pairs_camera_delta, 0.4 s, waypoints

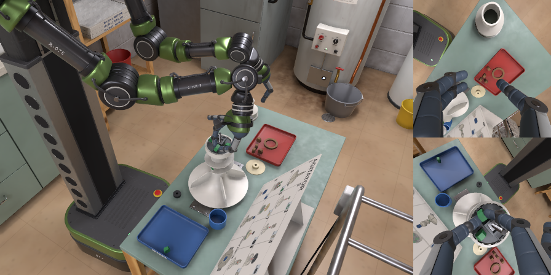R 43 25 1012, -41 60 68, -45 -79 42, 50, tips 0 -9 144, 12 11 146, -12 104 128. L 182 -145 1236, 0 70 71, 100 -5 5, 51, tips 0 34 146, 12 -33 146, -12 -33 146. Base. Camera 1722, 0 -70 -71

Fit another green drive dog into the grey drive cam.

R: position x=-4 y=+1 z=+1 rotation rx=-0.4 ry=+9.2 rz=-9.1 grip=-15 thumb thumb_x=+0 thumb_y=+5 thumb_z=-2 index index_x=+0 index_y=-8 index_z=-3 middle middle_x=+0 middle_y=+0 middle_z=+0 | L: position x=+0 y=+0 z=+0 rotation rx=+0.1 ry=+0.0 rz=+0.0 grip=+1 thumb thumb_x=+0 thumb_y=+0 thumb_z=+0 index index_x=+0 index_y=+1 index_z=+0 middle middle_x=+0 middle_y=+0 middle_z=+0 | base forward=+0 left=+0 turn_left=+0.0
